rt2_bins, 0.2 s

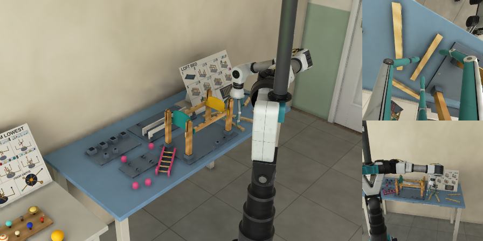R 216 -668 28, 3 4 -100, 58 81 5, 77, tips 0 -17 199, 51 29 199, -51 29 200. Base. Camera -20 1441 1296, 22 -83 -52, -97 -26 0

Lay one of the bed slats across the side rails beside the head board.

0 128 128 127 128 128 128 143 128 128 128 128 128 128 128 128 128 128 128 128
